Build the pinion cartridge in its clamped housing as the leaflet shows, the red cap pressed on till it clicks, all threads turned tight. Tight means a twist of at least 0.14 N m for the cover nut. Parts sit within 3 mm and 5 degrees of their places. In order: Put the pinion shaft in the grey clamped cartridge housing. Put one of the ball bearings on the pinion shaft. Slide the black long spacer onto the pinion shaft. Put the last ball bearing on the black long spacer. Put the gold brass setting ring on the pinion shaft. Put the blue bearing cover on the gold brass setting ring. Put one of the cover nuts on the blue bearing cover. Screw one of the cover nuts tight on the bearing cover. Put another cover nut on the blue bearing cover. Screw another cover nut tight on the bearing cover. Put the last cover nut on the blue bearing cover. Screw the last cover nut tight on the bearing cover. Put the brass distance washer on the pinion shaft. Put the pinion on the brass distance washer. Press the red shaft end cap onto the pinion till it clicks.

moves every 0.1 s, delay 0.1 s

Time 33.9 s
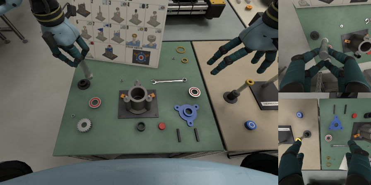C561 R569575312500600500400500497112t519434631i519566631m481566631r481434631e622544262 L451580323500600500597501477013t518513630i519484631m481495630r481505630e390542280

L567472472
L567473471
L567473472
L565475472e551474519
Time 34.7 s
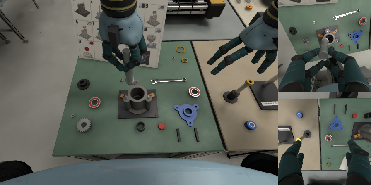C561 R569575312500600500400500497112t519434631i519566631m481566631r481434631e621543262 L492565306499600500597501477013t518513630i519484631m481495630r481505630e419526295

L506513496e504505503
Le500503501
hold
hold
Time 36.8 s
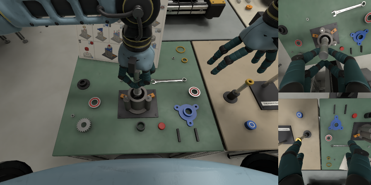C561 R569575312500600500400500497112t519434631i519566631m481566631r481434631e621543262 L497585305496600499597503477013t519513630i519484631m481495630r481505630e423532298

L499528498i501539474
L499518498
L499514499
L499512499
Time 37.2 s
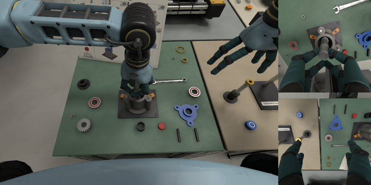C561 R569575312500600500400500497112t519434631i519566631m481566631r481434631e621543262 L497596305496600499597503477013t519513630i519484631m481495630r481505630e423538299

L499511499
L499507499
hold
hold
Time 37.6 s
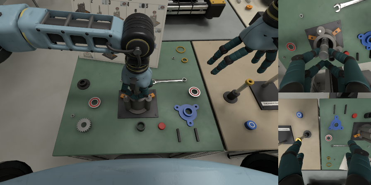C561 R569575312500600500400500497112t519434631i519566631m481566631r481434631e621543262 L497600305497600499597503477013t519513630i519484631m481495630r481505630e423540299

hold
L499500498t500482492i501531482m500525483r500475483
Lt500494498i500512496m500509496r500491496
Lt500501500i500499500m500499500r500501500
L499499499t500503500i500497500m500497500r500503500
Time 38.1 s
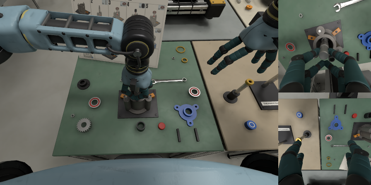C561 R569575312500600500400500497112t519434631i519566631m481566631r481434631e621544262 L497601305497600499597503477014t519514631i519483631m481494630r481505630e423540299

Lt500505500i500495500m500495500r500505500
Lt500514500i500487499m500483500r500518500
Li500489500m500483501
Lt500506500i500495500r500514500
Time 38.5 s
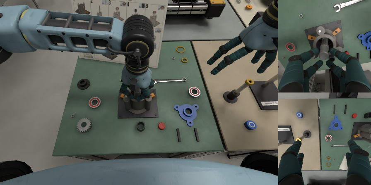C561 R569575312500600500400500497112t519434631i519566631m481566631r481434631e621544262 L497601305497600499597503477026t519520631i519478631m481488631r481511631e423540299

Li500501500m500493500r500507500
hold
hold
Lm500499500
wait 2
Rt500512500i500488500m500488500r500512500 L499489499t500509500i500491500m500490500r500510500
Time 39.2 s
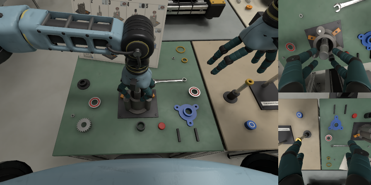C561 R569575312500600500400500497112t519434631i519566631m481566631r481434631e621544262 L497601305497600500597503477037t519526631i519473631m481474631r481525631e423540299

L498477499500501499500
Rt500511500i500489500m500489500r500511500 L496464499500501498500m500492500
Rt500510499i500490499m500490499r500510499 L491459500500501497500
Rt500511500i500489500m500489500r500511500 L480469501501503498500i500499500
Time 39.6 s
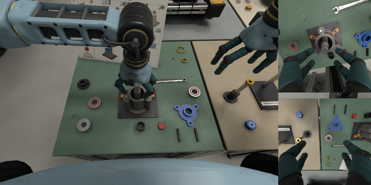C561 R569575312500600500400500497093t519446631i519555631m481555631r481445631e621543262 L497595305498600500597502477052t519534631i519466631m481466631r481534631e422538299

Rt500511500i500489500m500489500r500511500 L468486503501505498500
Rt500512500i500488500m500488500r500512500 L453508504500508499500e458507483
Rt500512500i500489500m500489500r500511500 L443523505500509500500e449514477
Rt500512500i500489500m500489500r500511500 L436532506499511500500e447517471
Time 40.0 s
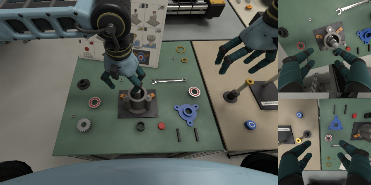C561 R569575312500600500400500497064t519461631i519541631m481541631r481459631e621544262 L486590306501600501596500471054t519535631i519465631m481465631r481535631e412536295

Rt500512500i500488500m500488500r500512500 L434536506500511501500
Rt500510500i500488500m500488500r500512500 L435539505500511501500
Rt500505500i500489500m500490500r500510500 L438542505500510501500
Rt500504500i500494500m500494500r500506500 L449548504500508501500
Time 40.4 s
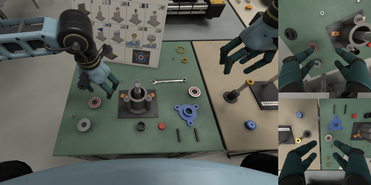C561 R569575312500600500400500497038t519475631i519528631m481528631r481472631e622544262 L465602309501600500591500459054t519535631i519465631m481465631r481535631e394542284

Rt500503499i500496499m500496499r500504499 L461552503500506501500
Rt500508498i500490497m500490497r500510497 L477548501500504501500
Rt500501500i500499500m500499500r500501500 L488538500
Rt500498500 L496522499
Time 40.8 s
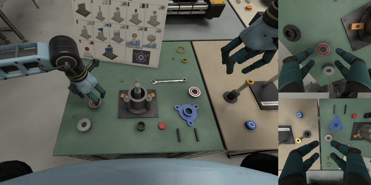C561 R569575312500600500400500497024t519480630i519520630m481521630r481479630e622544262 L453618310500600500588500453054t519535631i519465631m481465631r481535631e386550275

Rt500496501
L500503499
hold
hold
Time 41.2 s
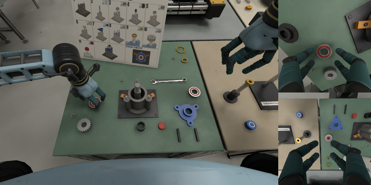C561 R569575312500600500400500497030t519477631i519523631m481523631r481477631e622544262 L452622310500600500588500452054t519535631i519465631m481465631r481535631e386552275

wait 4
L500499499
hold
hold
L500508499
L499517499
L498524499
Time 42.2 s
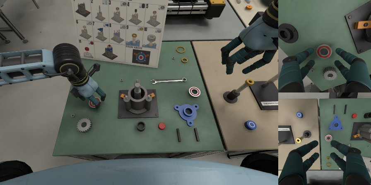C561 R569575312500600500400500497030t519477631i519523631m481523631r481477631e622544262 L452622310500600500588500452054t519535631i519465631m481465631r481535631e386552275

L499523499
L499516499
hold
hold
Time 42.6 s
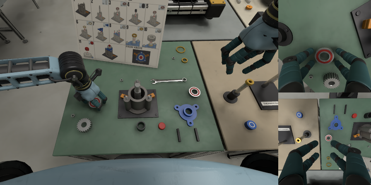C561 R569575312500600500400500497030t519477631i519523631m481523631r481477631e622544262 L452630310500600500588500452054t519535631i519465631m481465631r481535631e387555276

hold
hold
Lt500490500i500505500m500505500r500490500
hold
Lt500495500i500505500m500505500r500495500
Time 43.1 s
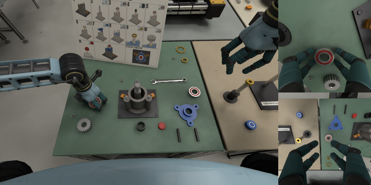C561 R569575312500600500400500497030t519477631i519523631m481523631r481477631e622544262 L452631310500600500588500452052t519533631i519466631m481466631r481534631e387555276

Lt500497500i500505500m500505500r500496500
Li500505500m500505500
Li500502500m500502500r500498500
Lt500495499i500506499m500506499r500493499
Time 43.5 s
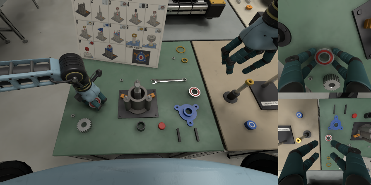C561 R569575312500600500400500497030t519477631i519523631m481523631r481477631e622544262 L452631310500600500588500452038t519526631i519472631m481472631r481526631e387555276

Lt500494498i500509498m500509498r500491498
Lr500491498
Lt500494499i500510498m500509498r500491498
L500493499i500509498r500492498
L500482499e498491499
L500472499t500495499i500508498m500508498r500493498e497487498
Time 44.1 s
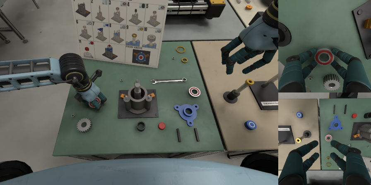C561 R569575312500600500400500497030t519477631i519523631m481523631r481477631e622544262 L452631310500600500588500452035t519524631i519473631m481473631r481524631e387555276

L500468499t500496499i500507499m500507499r500494499e497484498
L500472499i500506499m500506499e499489499
hold
Li500507498
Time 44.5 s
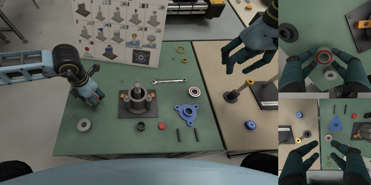C561 R569575312500600500400500497030t519477631i519523631m481523631r481477631e622544262 L452621310500600500588500452035t519524631i519473631m481473631r481524631e385551275

hold
Li500506499r500495499
L500499499
L500497499
L500488499
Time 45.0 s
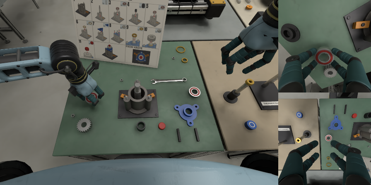C561 R569575312500600500400500497030t519477631i519523631m481523631r481477631e622544262 L452620310500600500588500452035t519524631i519473631m481473631r481524631e385550275

L502476499
L509460499
L520448499
L535446499t500497500m500505499
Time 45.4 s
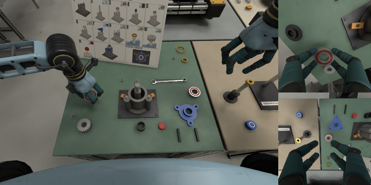C561 R569575312500600500400500497030t519477631i519523631m481523631r481477631e622544262 L453613310500600500588500453035t519524631i519473631m481473631r481524631e385548275

L549450499
L560458499e546477540
L567464499i500505499r500496499e553478540
L570468498500500499500t500498499i500504499m500503499r500497499e557479536
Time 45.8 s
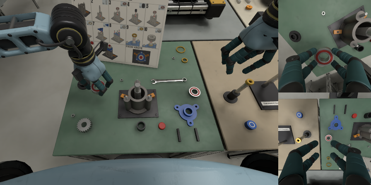C561 R569575312500600500400500497030t519477631i519523631m481523631r481477631e622544262 L464598310500600500588500452036t519525631i519473631m481473631r481525631e395541284

L568471498i500503499m500502499r500498499e560482531
L561478498i500502499
L551486498t500497499i500504499m500504499r500496499
L534499498t500494499i500509498m500509498r500491498
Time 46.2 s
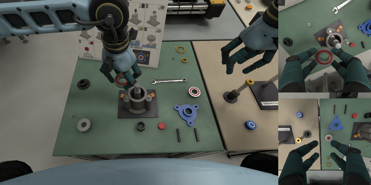C561 R569575312500600500400500497030t519477631i519523631m481523631r481477631e621544262 L489587310499600500588500452036t519525631i519472631m481473631r481525631e414535295

L519509499t499492498i500513497m500512497r500488497
L507511499m500513497
L502507499i500511498m500511498r500490498
Lt500494499i500509498m500509498r500492498
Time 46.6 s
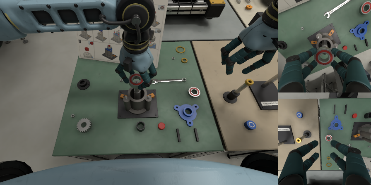C561 R569575312500600500400500497030t519477631i519523631m481523631r481477631e621544262 L497588309500600500588500452035t519524631i519473631m481474631r481524631e422535298

Lt500495499i500508498m500508498r500493498
Lt500496499i500507499m500507499r500494499
Li500506499m500506499r500495499
Lt500497499i500505499m500505499
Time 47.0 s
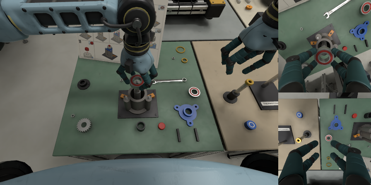C561 R569575312500600500400500497030t519477631i519523631m481523631r481477631e621544262 L498589309500600500588500452035t519524631i519473631m481473631r481524631e422535298

Lr500495499
hold
Li500507499m500506499
Lt500495499i500508498m500507498r500493498
Lm500508498
hold
hold
L498499499
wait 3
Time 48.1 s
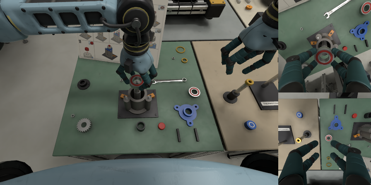C561 R569575312500600500400500497030t519477631i519523631m481523631r481477631e621544262 L498589309500600500588500452035t519524631i519473631m481474631r481524631e422535298

L499508499
L499518499
L499527499
L499530499
L499531499
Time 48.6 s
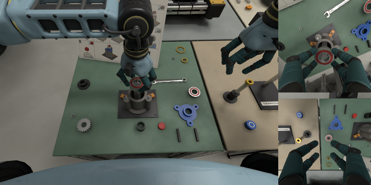C561 R569575312500600500400500497030t519477631i519523631m481523631r481477631e621544262 L498594310500600500588500452035t519524631i519473631m481474631r481524631e422538299

L499530499
L499525499i501507499m501507499r501493498
L499518499
L499510499
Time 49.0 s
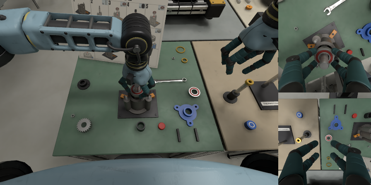C561 R569575312500600500400500497030t519477631i519523631m481523631r481477631e621544262 L498604310500600500588500452035t519524631i519473631m481474631r481524631e422542299

L499504499
hold
Lt499496499i501507498m501506498r501494498
Li501506499m501506499r501494499
Li501506499m501506499r501495499
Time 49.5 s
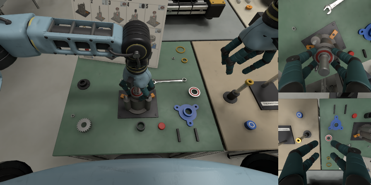C561 R569575312500600500400500497030t519477631i519523631m481523631r481477631e621544262 L498607310500600500588500452035t519524631i519473631m481473631r481524631e422544299

L499500499t500498500i500503500m500503500r500497500
Lt501500500i500501500m500501500r500499500
Lt500502500i500498500m500498500r500502500
Lt500504500i500496500m500496500r500504500
Lt500506500i500494500m500494500r500506500
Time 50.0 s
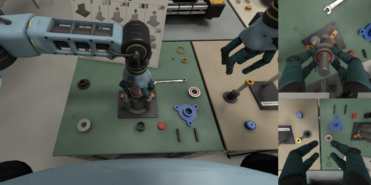C561 R569575312500600500400500497030t519477631i519523631m481523631r481477631e621544262 L498607310500600500588500452037t519525631i519472631m481473631r481525631e422544299

Lt500506500i500496500r500507500
L499499499t500504500i500498500m500498500r500504500
hold
hold
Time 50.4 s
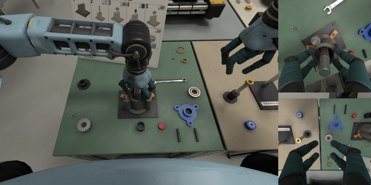C561 R569575312500600500400500497030t519477631i519523631m481523631r481477631e621544262 L498607310500600500588500452048t519531631i519468631m481468631r481531631e422544299

hold
L499489499
R498498499 L499477499
L498462499
R497497498 L495455498
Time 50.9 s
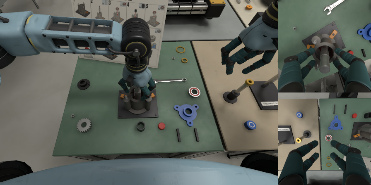C561 R569575312500600500400500497030t519477631i519523631m481523631r481477631e621544262 L498605310500600500588500453048t519532631i519468631m481468631r481532631e422542299

L484459498
R496497497500499500500 L469470498
R495495497 L450481498e457493481
R490495496500498500500 L435487498e445496472
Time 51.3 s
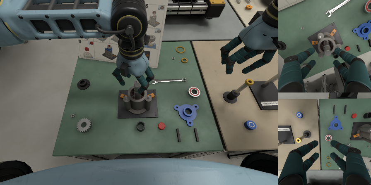C561 R569574312500600500400500497030t519477631i519523631m481523631r481477631e621543262 L495592309501600500588500452048t519532631i519468631m481468631r481532631e417537297

R478505491500495500500 L426490497
R464518485500492500500 L423491496
R450532478500489500500e490503521 L423491496
R441540475500488500500e485502529 L423491496
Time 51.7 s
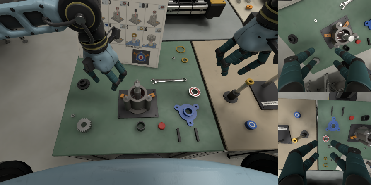C561 R563575310500600500400500492030t519477631i519523631m481523631r481477631e620543265 L472587309501600501588499452048t519532631i519468631m481468631r481532631e398536286

R436544472500486500500 L423491496
R434545471500486501500 L423491496
R434545470500485501500 L425491496
R434545471500485502500 L430492496
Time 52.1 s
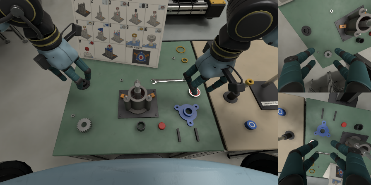C561 R543589302501600500403501478030t519477631i519523631m481523631r481477631e614545276 L447584308502600501588499452048t519532631i519468631m481468631r481532631e382540269

R434545471500485502500 L443493497
R434546471500485502500 L458495497
R435545471500485501500 L475497498
R439542473500486501500e434522532
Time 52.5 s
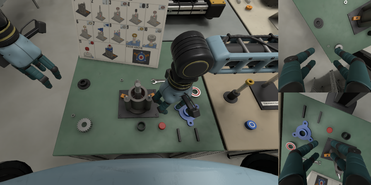C561 R522604293501600500408501462030t519477631i519523631m481523631r481477631e598551293 L428581308501600500588499452048t519532631i519468631m481468631r481532631e375543254

R450534477500489502500
R463526483501492502500 L500500499500500501500
R479515489
R490507494
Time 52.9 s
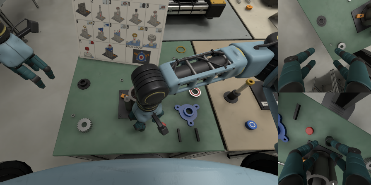C561 R504616285501600500414501450030t519477631i519523631m481523631r481477631e579557301 L424581308501600500588499452048t519532631i519468631m481468631r481532631e375543252

R497502497500499501500
hold
hold
hold
hold
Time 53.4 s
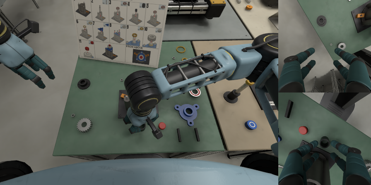C561 R501618284500600500415500448030t519477631i519523631m481523631r481477631e575558302 L424581308500600500588500452048t519532631i519468631m481468631r481532631e375543252

hold
hold
R502500500 L503499499
R503500500
L503499499
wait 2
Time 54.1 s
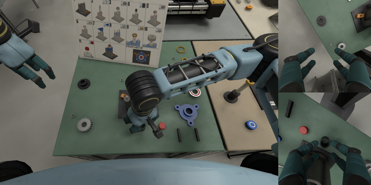C561 R502618284500600500415500448030t519477631i519523631m481523631r481477631e576558302 L425581308500600500588500452048t519532631i519468631m481468631r481532631e375543253

hold
R500509498
R500518497
R500525497
R501525497
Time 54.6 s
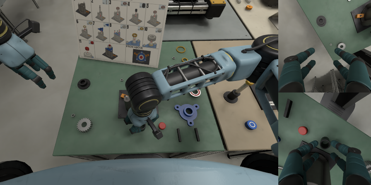C561 R502621284500600500415500448030t519477631i519523631m481523631r481477631e576560302 L425581308500600500588500452048t519532631i519468631m481468631r481532631e375543253

R501517498
hold
hold
hold
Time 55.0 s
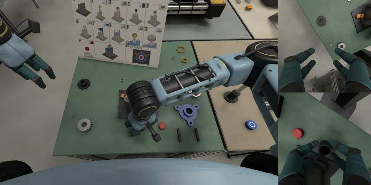C561 R502627283500600500415500448030t519477631i519523631m481523631r481477631e575563301 L425581308500600500588500452048t519532631i519468631m481468631r481532631e375543253

hold
Rt500505500i500495500m500494500r500506500
hold
Rt500505500i500494500
Rt500505500i500494500m500494500r500506500
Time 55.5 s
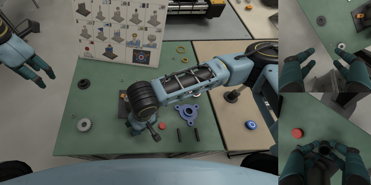C561 R502627283500600500415500448024t519480631i519520631m481520631r481480631e575563301 L425581308500600500588500452048t519532631i519468631m481468631r481532631e375543253

Rt500505500i500495500
Rt500503499i500496498m500495498r500505498
Rt500505498i500491497m500491497r500509497
Rt500507497i500487495m500487495r500513495
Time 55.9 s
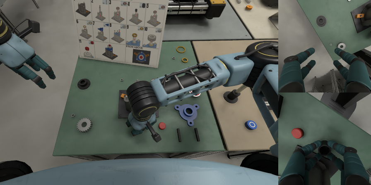C561 R502627283500600500415500448013t519485631i519515631m481514631r481486631e575563301 L425581308500600500588500452048t519532631i519468631m481468631r481532631e375543253

Rt500507497
Ri500490496
R501493499m500490496r500510496
R501482499
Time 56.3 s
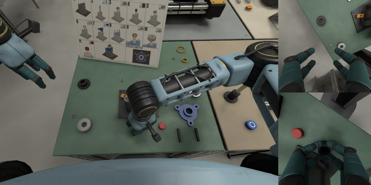C561 R502627283500600500415500448010t519486630i519512630m481512630r481488630e575563301 L425581308500600500588500452048t519532631i519468631m481468631r481532631e375543253

R501472499
R501468499
R500473499
R501483499
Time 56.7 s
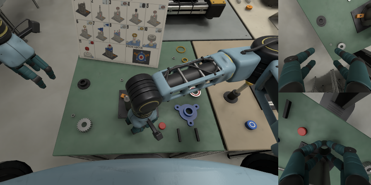C561 R502619283500600500415500448010t519486630i519512630m481512630r481488630e576560302 L425581308500600500588500452048t519532631i519468631m481468631r481532631e375543253

hold
hold
hold
hold
R501489500
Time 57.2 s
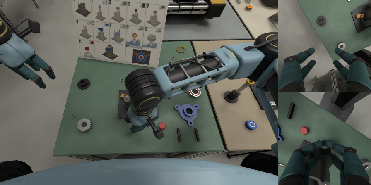C561 R502616283500600500415500448010t519486630i519512630m481512630r481488630e576558302 L425581308500600500588500452048t519532631i519468631m481468631r481532631e375543253

R500476500
R500457505
R499444511e499472502 L501499499
R498437523e500467501 Le500500501
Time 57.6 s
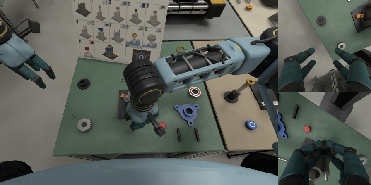C561 R502607284500600500415500448010t519486630i519512630m481512630r481488630e576555302 L425581308500600500588500452048t519532631i519468631m481468631r481532631e375543253

R496437534
R494443545
R494451551
R495467549
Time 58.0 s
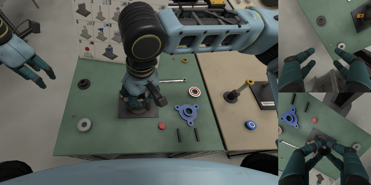C561 R500588296500600500415500448010t519486630i519512630m481512630r481488630e575545303 L425581308500600500588500452048t519532631i519468631m481468631r481532631e375543253

R496483541
R498502527
R499514515
R500515506
